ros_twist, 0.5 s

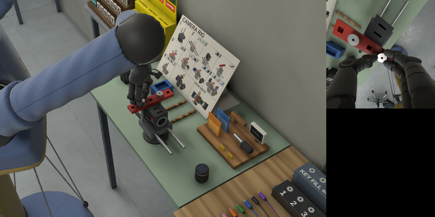R 557 7 204, -2 -2 -100, -62 -78 3, 14, tips 0 -19 175, 15 18 177, -15 18 178. Base. Camera 406 -1204 1342, 14 70 -70, 98 -20 -1

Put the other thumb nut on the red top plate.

twist: {linear: {x: 0.002, y: -0.006, z: -0.001}, angular: {x: -0.01, y: -0.01, z: -1.82}}
gripper: {position: 0.001}
thumb: {thumb_x: 0.000, thumb_y: 0.000, thumb_z: 0.000}
index: {index_x: 0.000, index_y: 0.002, index_z: 0.001}
middle: {middle_x: 0.000, middle_y: -0.003, middle_z: -0.004}
cmd_vel: {linear: {x: 0.000, y: 0.000}, angular: {z: 0.000}}
